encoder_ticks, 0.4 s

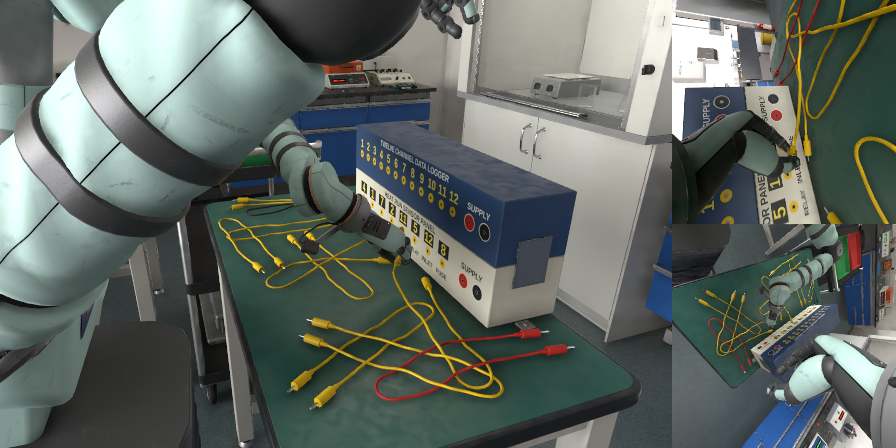R joints 136 54 -68 77 153 -122 -1, 499 -99 452, 46 -39 -80, 0 90 -44, 8, tips 13 25 105, 13 54 105, 6 37 63. L joints 89 61 -84 123 53 -85 64, 553 149 68, 46 45 -77, -71 71 -1, 2, tips 14 -29 104, 13 -50 106, 6 -38 53. Torso joints 177. Base. Camera 255 -554 458, 24 89 -39, 97 -26 -1
3597,2661,1277,2923,3786,663,2035,8,13,25,105,13,54,105,6,37,63,3064,2745,1093,3449,2652,1084,2778,2,14,-29,104,13,-50,106,6,-38,53,177,0,0,2048

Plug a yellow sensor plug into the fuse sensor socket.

3597,2661,1276,2923,3786,662,2035,8,13,25,105,13,54,106,5,37,62,3036,2885,1098,3495,2556,1391,2524,0,14,-44,99,15,-35,100,5,-38,53,177,0,0,2048
